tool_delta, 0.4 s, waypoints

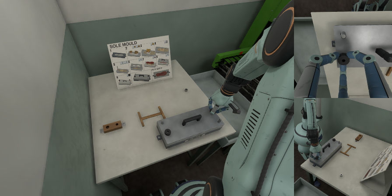R 364 590 408, -1 100 0, -98 -1 21, 23, tips 0 -19 146, 18 9 145, -17 11 146. Base. Head -19 50. Camera 1526, 0 76 65, 100 0 0

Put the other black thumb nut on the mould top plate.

R502501502498499601485t501515493i479490487m519487488 B500500500
